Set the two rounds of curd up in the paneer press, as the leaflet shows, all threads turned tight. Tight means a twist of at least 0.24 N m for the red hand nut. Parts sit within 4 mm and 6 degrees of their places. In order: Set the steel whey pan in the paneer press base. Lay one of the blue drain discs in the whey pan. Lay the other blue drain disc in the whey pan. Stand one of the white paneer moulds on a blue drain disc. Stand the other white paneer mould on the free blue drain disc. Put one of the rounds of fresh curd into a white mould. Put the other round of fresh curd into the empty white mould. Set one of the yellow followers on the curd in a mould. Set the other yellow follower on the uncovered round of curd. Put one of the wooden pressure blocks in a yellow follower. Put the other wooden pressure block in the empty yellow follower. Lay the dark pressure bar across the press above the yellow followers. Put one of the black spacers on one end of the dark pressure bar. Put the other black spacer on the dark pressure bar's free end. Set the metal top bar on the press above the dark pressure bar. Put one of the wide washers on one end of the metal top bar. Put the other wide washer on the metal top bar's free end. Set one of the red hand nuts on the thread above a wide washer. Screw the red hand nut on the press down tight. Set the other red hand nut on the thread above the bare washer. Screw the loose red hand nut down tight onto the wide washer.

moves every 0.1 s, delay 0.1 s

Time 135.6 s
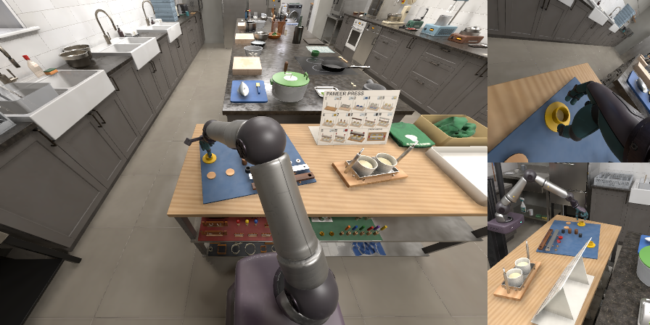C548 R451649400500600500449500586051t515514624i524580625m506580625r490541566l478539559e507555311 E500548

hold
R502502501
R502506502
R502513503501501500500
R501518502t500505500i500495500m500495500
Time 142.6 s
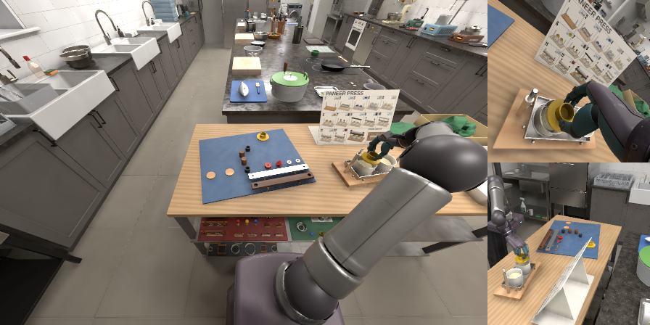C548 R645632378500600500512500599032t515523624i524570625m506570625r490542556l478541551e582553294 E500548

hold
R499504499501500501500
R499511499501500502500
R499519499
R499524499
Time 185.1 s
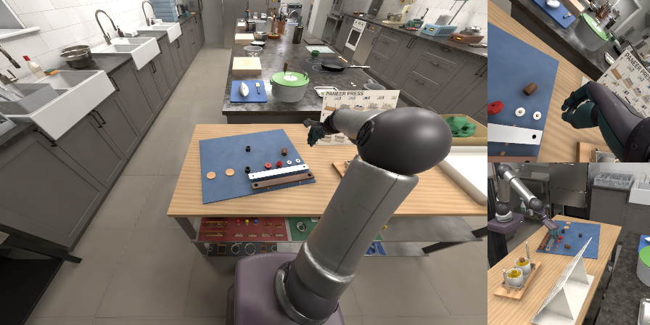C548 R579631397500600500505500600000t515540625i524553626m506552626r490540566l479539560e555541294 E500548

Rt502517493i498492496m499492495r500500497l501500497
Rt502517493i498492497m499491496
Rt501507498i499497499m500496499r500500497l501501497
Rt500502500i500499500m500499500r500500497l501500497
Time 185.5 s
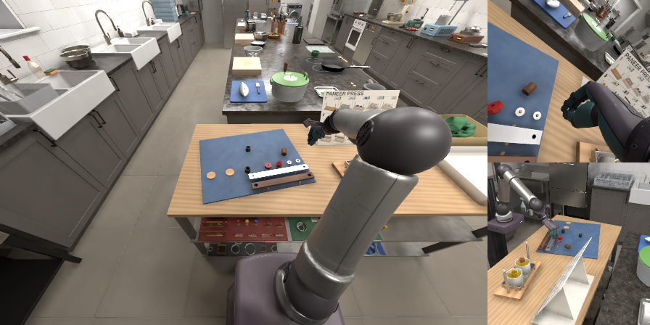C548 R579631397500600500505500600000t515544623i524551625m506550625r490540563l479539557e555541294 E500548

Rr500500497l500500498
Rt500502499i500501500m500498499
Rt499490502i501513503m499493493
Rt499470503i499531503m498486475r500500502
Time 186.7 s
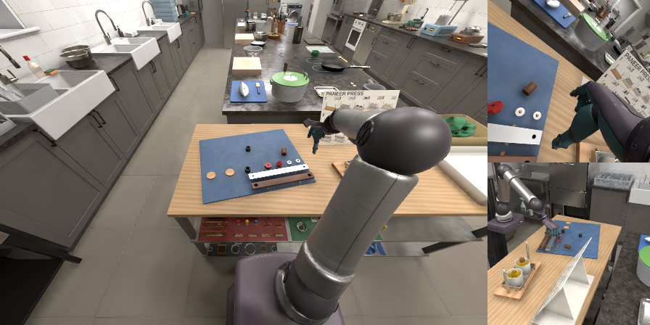C548 R579631397500600500505500600069t515488623i515601625m506543575r490541566l479539560e555541294 E500548

R499487499501499500500t500517501i500490500
R498486500501498499500i500489500
R496489501502495497500t500514501i500490500
R493492502504490495500t500513500i500490500
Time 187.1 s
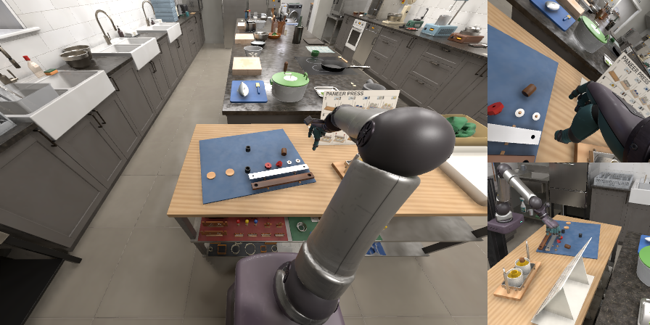C548 R579627397500600501504499600049t515503624i515591625m506543575r490541566l479539560e555540293 E500548

R490496503506486493500t500514500i500488500
R488499503507482492500i500489500
R486502504508480490500t500503500i500496500
R486504505508479490500t500502500i500496500
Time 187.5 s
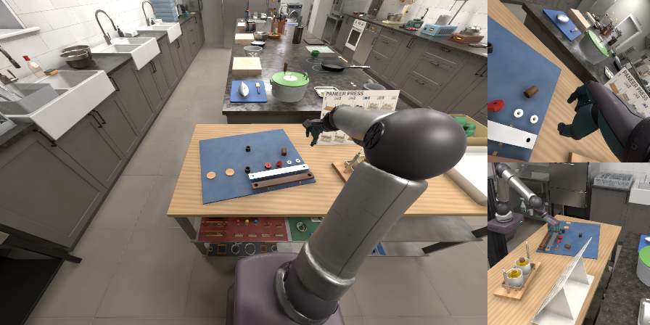C548 R576626398507599507488494599029t515517624i515578626m506543575r490541566l479539560e556540291 E500548

R486507505509479490500t500502500i500495499m500500499
R485509505508479490500t500501500i500498500
R485510505509479490500t501506499i501493499r500500499l500500499
R485510505509479489500t501500500i500501500m500500501r500499500l501500500
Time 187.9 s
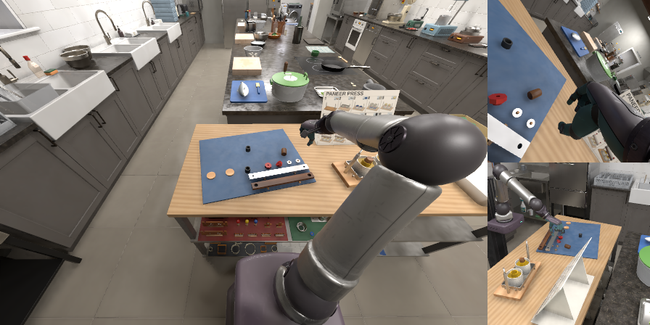C548 R572628400515597517467488594026t515518624i515575625m506543574r490541566l479539560e562541289 E500548

R485511505509479490500t500499500l501500500
R485511506509479490500l500500501
R485512505508478490500
R486512506509478490500
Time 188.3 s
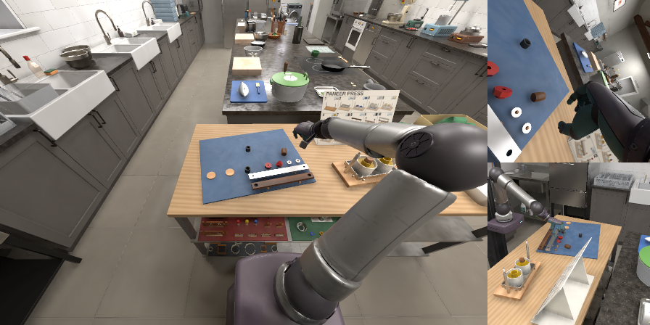C548 R567632403521592532442485580025t515519624i515575625m506543575r490540566l479539560e571544289 E500548

R486512505509478490500
R486512505509479490500
R486513505509479489500
R486513505509479489500l500500499
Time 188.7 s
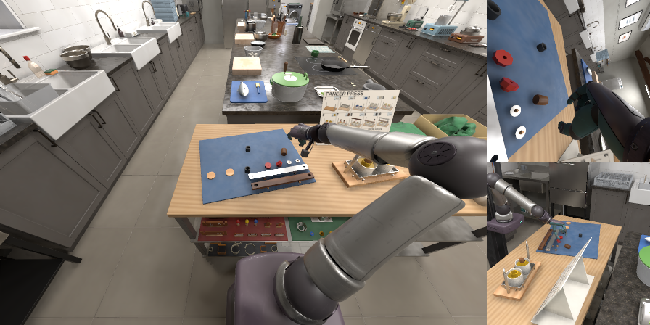C548 R563636406522586546423486563026t515519624i515576625m506543575r490540566l479539560e581550290 E500548

R487514505509479490500
R487515505509479490500
R487516505508479490500
R487517505508479490500
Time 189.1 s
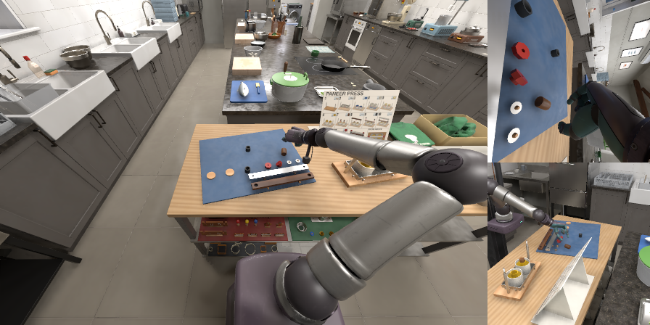C548 R559640408520580557411490545026t515519624i515576625m506543575r490540566l479539559e591559292 E500548

R489518505508481491500
R491517504507484492500
R493515502505488494500
R494514501
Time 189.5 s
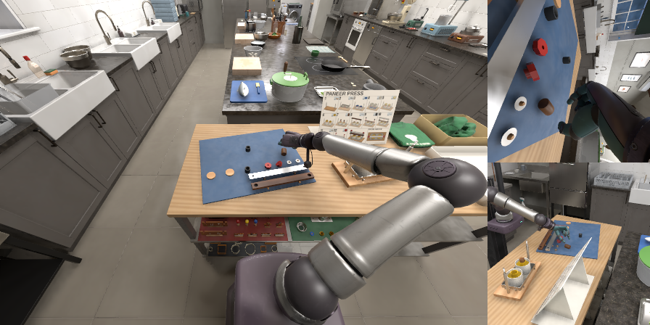C548 R555646410514572568403498522026t515519624i515576625m506543575r490540566l479539559e598568295 E500548

R496512501
hold
hold
hold
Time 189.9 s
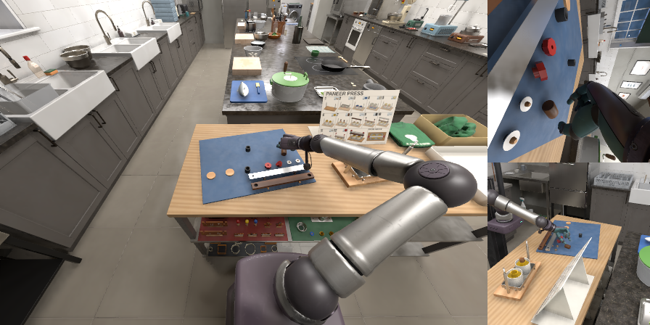C548 R553650411513571570402500518026t515519624i515576625m506543575r490540566l479539559e600572297 E500548

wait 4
R499499499
hold
hold
R499505498500499500500
R500510498
R500518497
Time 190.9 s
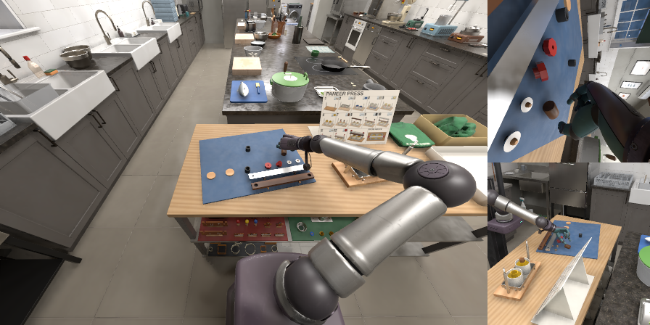C548 R553650411512571570402500518026t515519624i515576625m506543575r490540566l479539559e600572297 E500548

R501521498500499499500
R500522498
R500519499t500505500i500496500
R500512499500500500500
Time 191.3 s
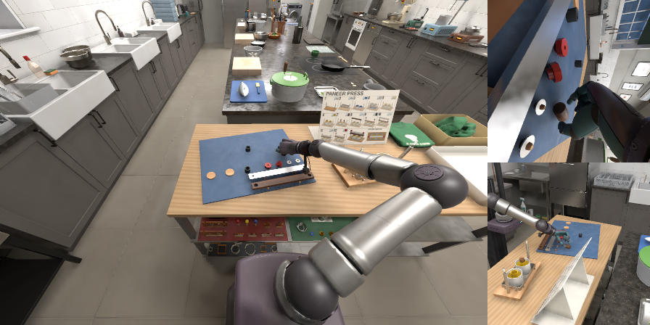C548 R553657410512571570401500517026t515519624i515575625m506543575r490540566l479539559e602577299 E500548

Ri500496500
Rt500503500i500496500
R499500499500501501500t500503500i500496500
Rt500503500i500496500
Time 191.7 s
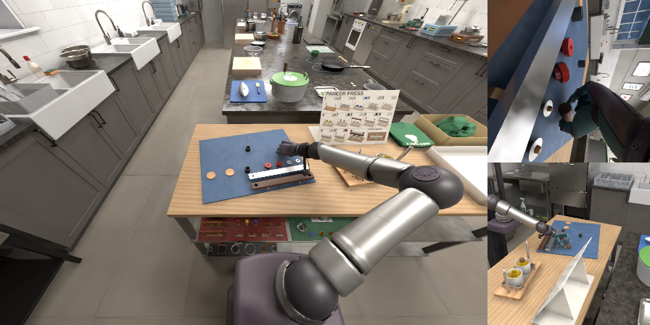C548 R553660410512571570401500517018t515524624i516570625m506543575r490540566l479539559e603579299 E500548

R499499499500500500500t500503500i500496500
Rt500501500i500496500
Rt500502500i500498500m500500499
Rt500507498i500494498m500500498r500501498l500500499
Rt501512497i501489497m500500497r500500497l501500497
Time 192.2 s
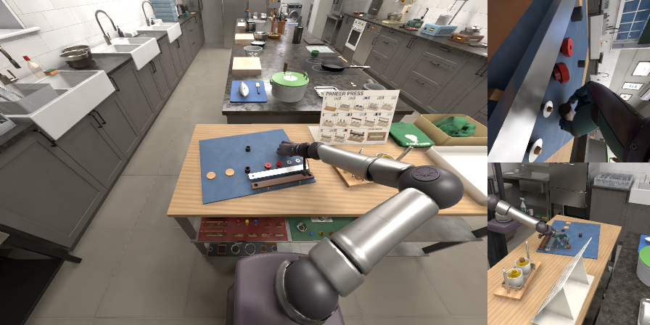C548 R553660410512571570401500517015t515525624i516568626m506543575r490540566l479539559e603579299 E500548

Rt501512497i501489497m500500497r500500497
Rt501512497i502488497m500500497r500500497l501501497
R500498499m500500497r500500497
R500493499i501488497m500500497r500500497l500500498
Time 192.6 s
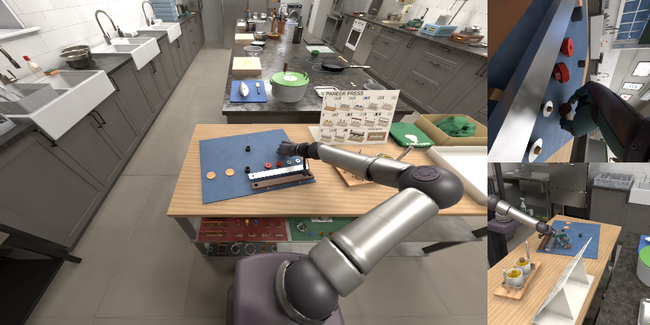C548 R553660410512571570401500517013t515527624i516567625m506543571r490540562l479539556e603579299 E500548

R500487499m500500497r500500497l500500498
R500483500497501502500e490484499
R500483500494503504500m500500497r500501497l500501498
R500487502489505507500
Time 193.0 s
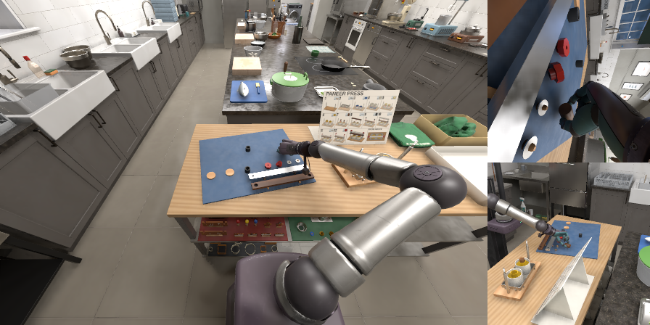C548 R553657410512571569401500517013t515527624i515567625m506543567r490540559l479540553e602577299 E500548

R500491502485506509500m500500497l500501498
R501493503482507510500m500501498r499501499
R501495502480507511500
R501495502480508511500
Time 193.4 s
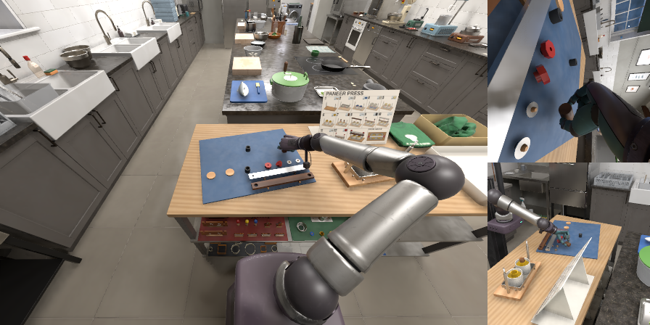C548 R554654411509581558403494523013t515527624i515567625m506544564r490541557l478541551e596571301 E500548

R501496502479508512500t500512497m500501499r500502499l500501500
R501496503479508512500
R502497503479508512500
R502498503479509512500
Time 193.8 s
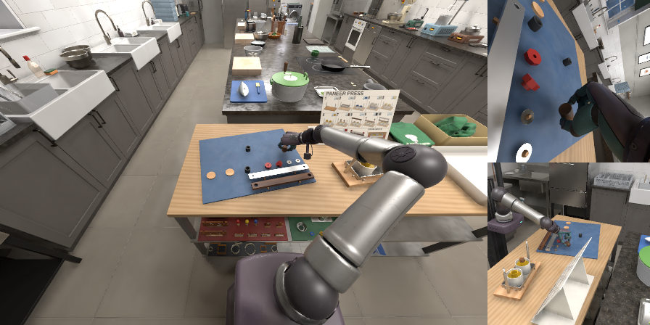C548 R554653411502593537407488534014t515527624i515567625m506545562r490543556l478542551e590569307 E500548

R502498503479509512500
R501498503479508512500
R502498503479508512500
R502498503479508511500
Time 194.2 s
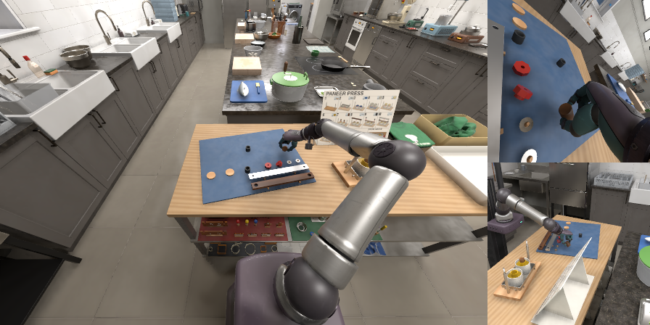C548 R554653411491599515412485545014t515527624i515567625m506545562r490543556l478542551e586572313 E500548

R502499503479508511500
R502499502479508512500
R502500502479508512500
R502499502479508512500
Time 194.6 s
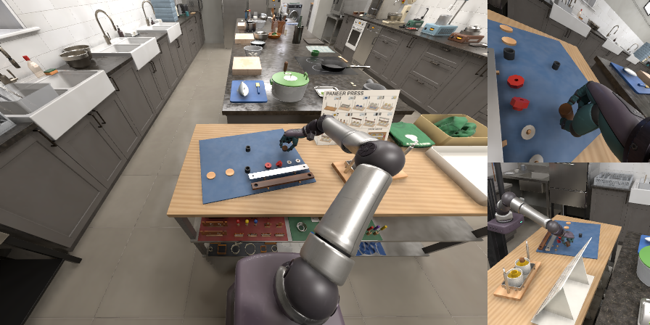C548 R554653412481598496417486555014t515527624i515567625m506545562r490543556l478542551e584578319 E500548

R502500502479508512500
R502500502479508512500
R502500502479509512500
R502500502480508511500
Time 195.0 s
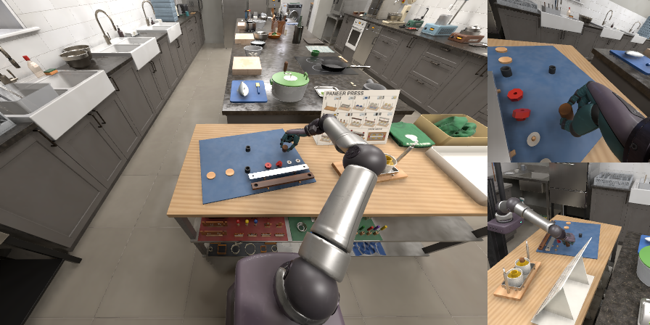C548 R554652412465590474425490566014t514527624i515567625m506545562r490543556l478542551e582587325 E500548

R502500501481508510500
R502501501483507509500
R501501501486506508500
R501506500490504506500
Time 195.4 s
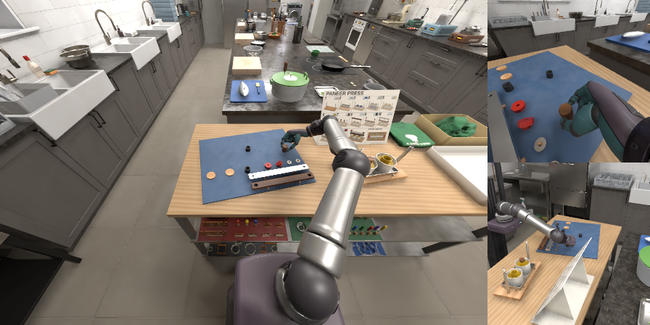C548 R555652412452578459433497574014t514527624i515567625m506545562r490543556l478542551e580597330 E500548

R500511500
R500515499
R500515499499500501500
R500511498
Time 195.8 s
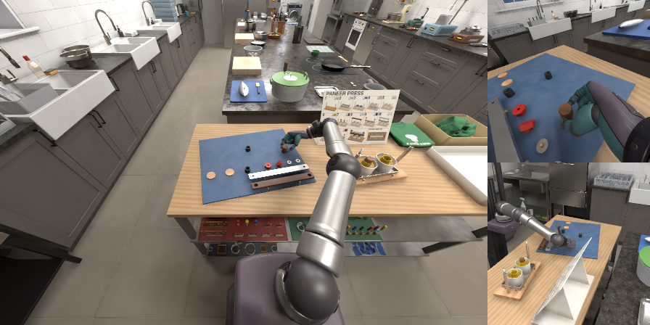C548 R555655412447571454435500576014t514527624i515567625m506545562r490543556l478542551e579604333 E500548

Rt501509498i502491498
Rt500503499i500497499
Rt500499500i500501500
Rt500497500i500503500
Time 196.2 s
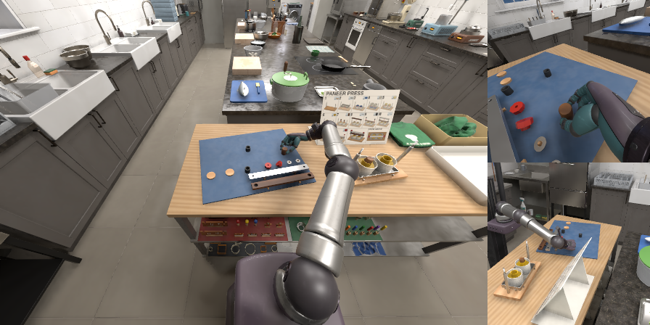C548 R555658412446571454435500576015t515526624i515568625m506545562r490543556l478542551e579606333 E500548

Rt500495500i500505500
Rt500493500i500507500m500499505r500498504l501498503
Ri500505500m500498507r500499504l500499503
Rm500499508r500498507l500498505
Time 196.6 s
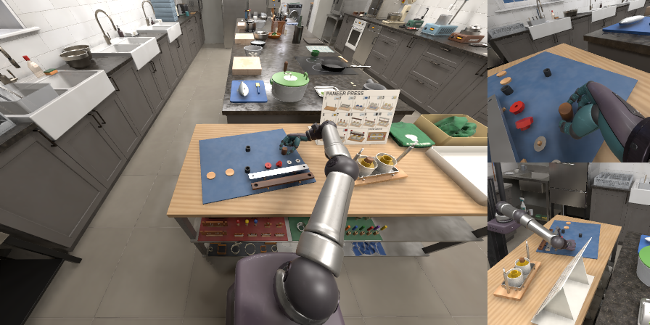C548 R555658412446571454435500576024t514520624i515574625m506544565r490542558l478541553e579606333 E500548

Rm500500506l500499503
Rm500500504r500500503
R499499499500501500500m500500503r500500502l501500502
Rr500500502
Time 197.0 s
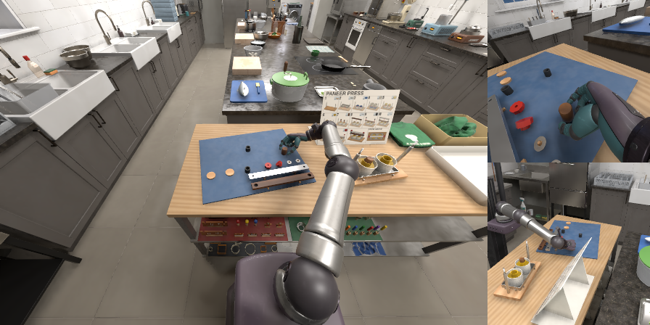C548 R555658412446571454435500576026t514518624i515575625m506543573r490541564l478540556e579606333 E500548

R500498499500500500500
R500494499r500500501l500500502
R500488499
R499479499
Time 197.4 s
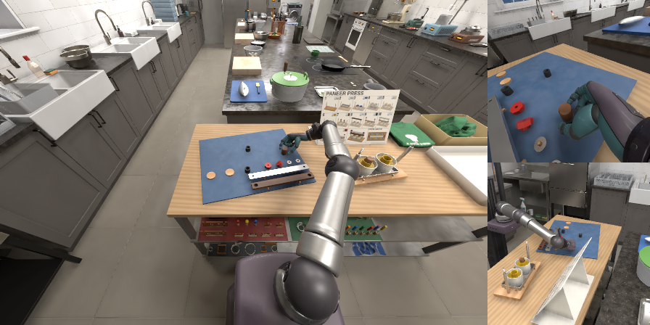C548 R555657412446571454435500576026t514518624i515575625m506543574r490541565l479539558e579606333 E500548

R499471499
R499471499
R499476499
R499485498
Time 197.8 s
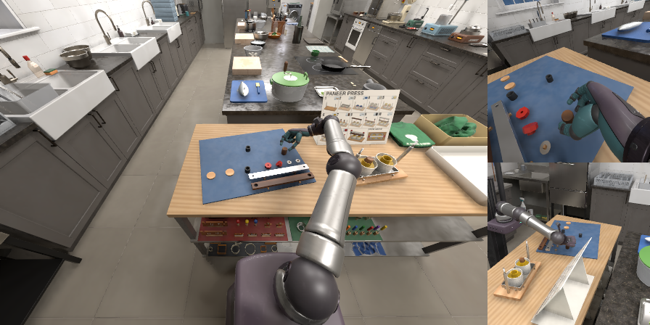C548 R555649412446571454435500576026t514518624i515575625m506543574r490540566l478539560e579602333 E500548

hold
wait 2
R500499499
hold
hold
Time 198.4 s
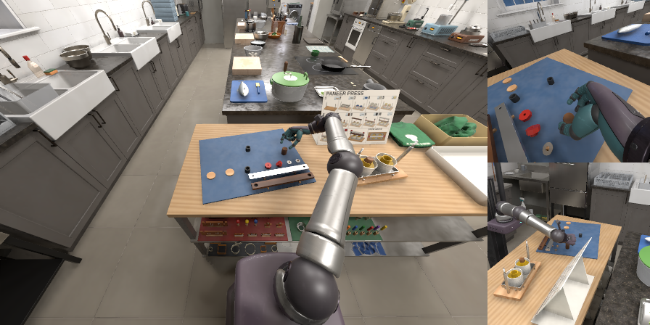C548 R555646412446571454435500576026t514518624i515575625m506543574r490540566l478539560e579600332 E500548

hold
R499499498502500498500
R499498498504500496500
R499496498506500493500
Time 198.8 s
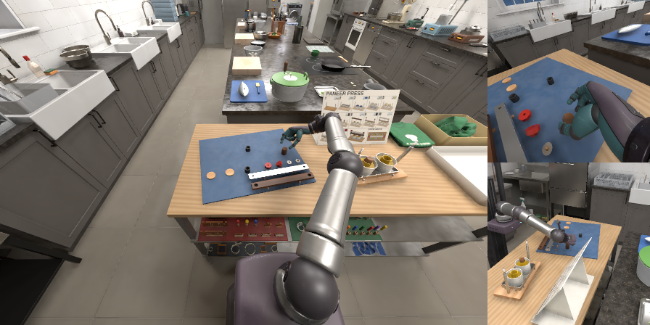C548 R555647412447571455435500576026t514518624i515575625m506543574r490540566l478539560e578600332 E500548

R498495498508501490500
R497495497511501487500
R497495497513501484500
R498495496515501482500
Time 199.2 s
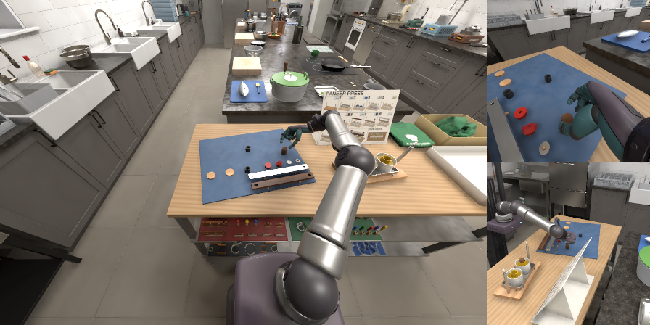C548 R554646412453579460436500576026t514518624i515575625m506543574r490540566l478539560e580591328 E500548

R497495496515501482500
R497495496515501481500
R497495496515501481500
R497495496515501481500
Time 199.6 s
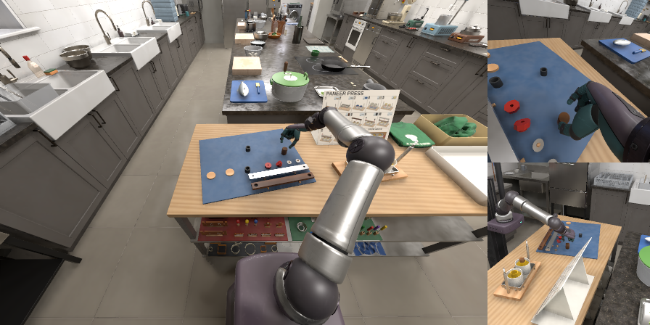C548 R554645412469592474436500577026t514518624i515575625m506543574r490540566l478539560e579576321 E500548

R497496496515501482500
R497496496514501484500
R497496496512501485500
R498496497510500488500
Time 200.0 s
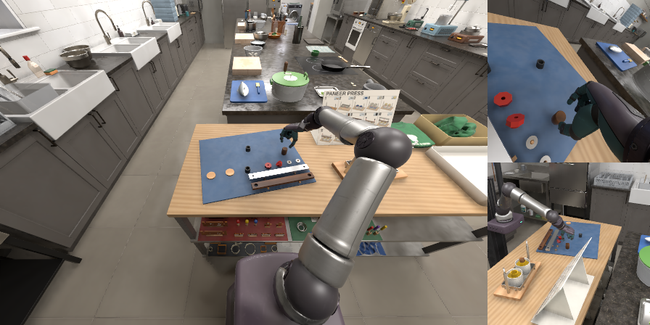C548 R554644412488599490437500578026t514518624i515575625m506543574r490540566l478539560e575564314 E500548

R498497497507500491500
hold
hold
R500499499501500499500
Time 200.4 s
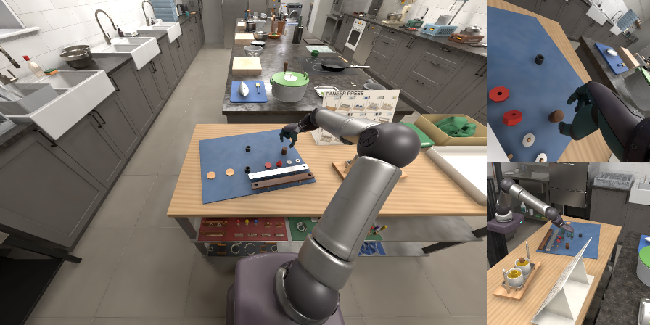C548 R554644412500600499438500578026t514518624i515575625m506543574r490540566l478539560e572559311 E500548

hold
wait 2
Rt500499501i500501501m500500501
Rt500493502i501509502m499501512
Rt500482502i501519501m499513534
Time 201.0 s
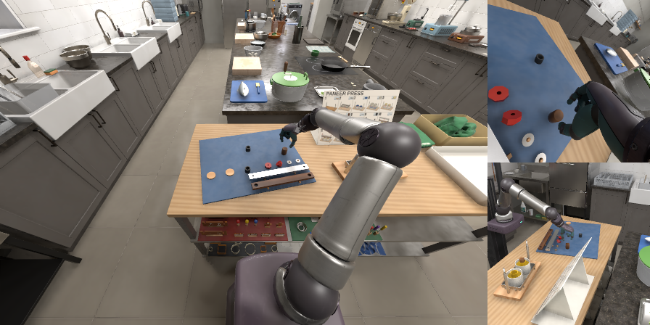C548 R554644412500600500438500578028t514517625i515577626m506543575r490540566l478539560e572558310 E500548

Rt501475499i504521499m498544546
Rt501478497i506517498m501557535
Ri505512498m501541514
Ri504506498m502524501
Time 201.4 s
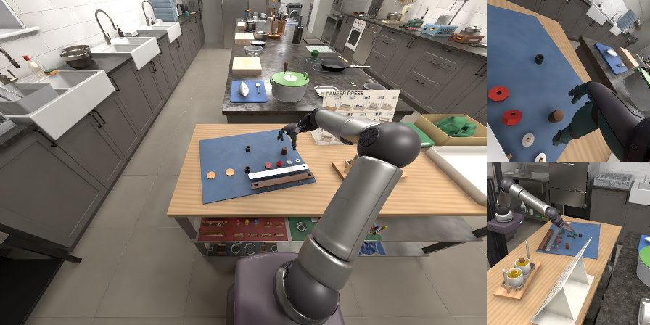C548 R554644412500600500438500578091t515491624i521602625m505592626r490540566l478539560e572558310 E500548

hold
hold
R500500500500502500500t500511501i501490500m500488500
R500501500500505500500m500487500
